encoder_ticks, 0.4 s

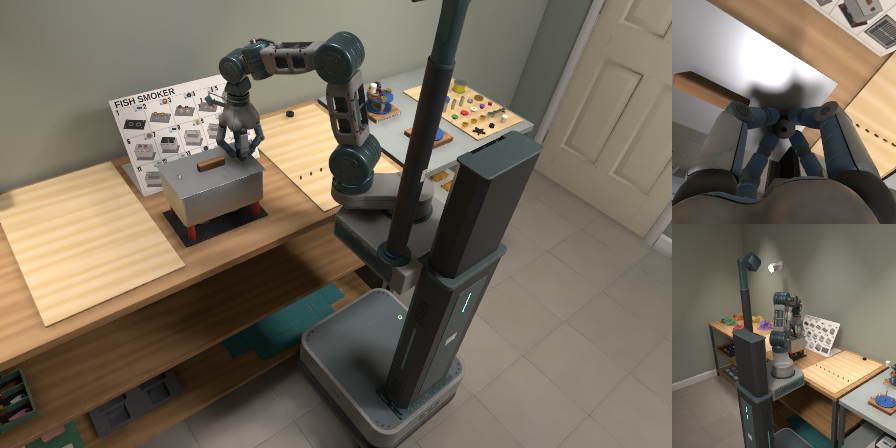R joints -56 28 8 108 -2 65 138, 454 304 207, -1 1 -100, -32 -95 -1, 26, tips 0 -22 157, 21 0 157, 0 23 156, -24 0 157. Torso joints 593. Base. Camera -599 907 1063, 53 -51 -68, -63 -77 9
1413,2367,2137,3275,2025,2784,3623,26,0,-22,157,21,0,157,0,23,156,-24,0,157,593,0,0,2048

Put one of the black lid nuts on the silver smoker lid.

1401,2387,2142,3268,2022,2789,3738,11,-1,-9,152,0,3,146,-3,1,144,-1,3,145,593,0,0,2048
